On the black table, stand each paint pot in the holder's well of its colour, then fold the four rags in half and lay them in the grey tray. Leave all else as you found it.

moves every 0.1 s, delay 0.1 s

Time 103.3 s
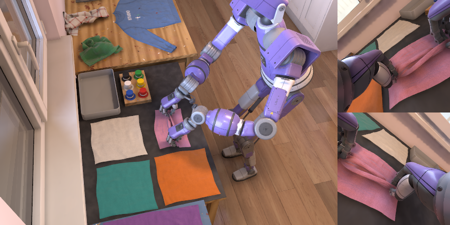C551 R500849527499600500402499482004t516535622i521551624m504558624r487553622e558807600 L509849485499600500598501518002t514464621i521452624m504443623r487447622e604796464

Rm500498500r500496500 Li500502500r500505500
Rt499497501i500498500 Lt501502501m500501501
Rm500498501r501498500 Lt500500501i501490502m500494501r500490500
Lt500506501i500474500m500486501r500481500
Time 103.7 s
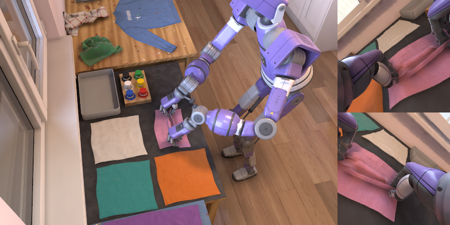C551 R500849527499600500402499482006t516532623i521549624m504557624r487549622e558807599 L508848485499600500598501518004t515468623i520454624m504445624r487453622e604796464

R500500500500500500500i500499500r500498500 L499500500500500500500t500511501i500466498m500478501r499474501
Rm500498500 Lt500515500i499461496m500475500r501479500
Lt500512500i499470497m500487500r501487499
R500501500i500499500m500498500 Li500490500m500498500
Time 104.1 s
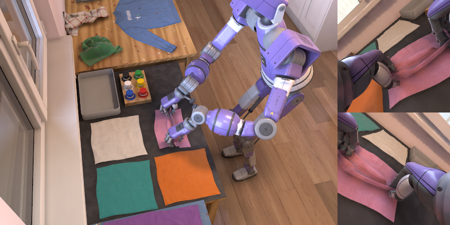C551 R500848527498600500402498482006t515530624i521548625m504555625r487547622e558807600 L508849485499600500598501518047t515480624i520418622m504419625r487425622e604796464

Lt500502500i500499502m500504501
Li500503503m500505500
Li500504502m500505500
Rt500501501i500499500 Li500505502
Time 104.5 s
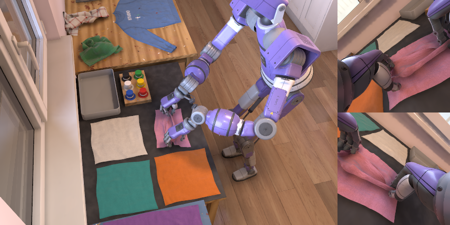C551 R500848527499600500402498482006t515530624i521547625m504555626r487547622e558807600 L508848485499600500598501518051t515484624i521415624m504421625r488422622e604796464

Li500505501m501503500
Rm500498500 Li500505501
Ri500499500m500497500
Rt500501500 Li500503500
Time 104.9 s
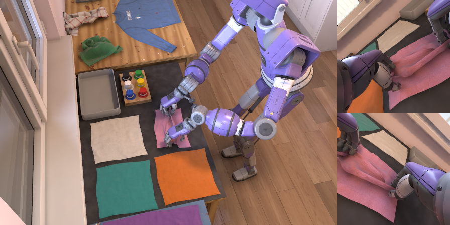C551 R500848527499600500402498482005t515531625i521547625m504555626r487547622e558807599 L508848485499600500598501518047t515484624i521420625m504424625r488422622e604796464

Rm500497499 Lm500499500
Rt500503499m500496499 Li500502500
hold
Lm500499500
Lm500498500
Li500503500m499500500
Rt501513497i499494498m501494498 L500501500t500495500i500507500m500505500r500505500
